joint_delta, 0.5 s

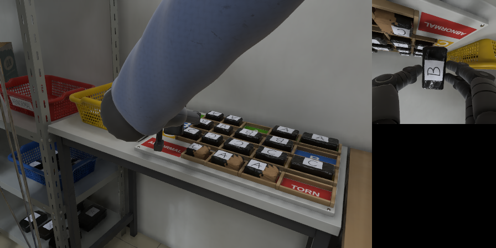R joints 6 77 -84 126 47 -10 -49, 456 -330 110, 83 38 -40, -42 91 1, 48, tips 0 -36 177, 15 34 178, -15 34 178. Torso joints 890. Base. Camera -123 -772 398, 76 52 -39, 59 -81 5

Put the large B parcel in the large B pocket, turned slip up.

R624608572473123545636485t500508498i500494499m500493498 B500500500
